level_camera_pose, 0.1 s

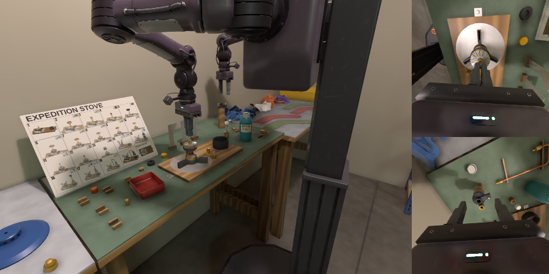R 104 212 1274, 0 100 0, 52 0 -85, 62. L -77 287 790, 0 100 0, -65 0 76, 3. Base. Camera 434, -1 36 93, 100 4 0
R526553569500600500552500415062 L481572448500600500435500576003 B500500500

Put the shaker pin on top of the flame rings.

L481573448500600500436500576000
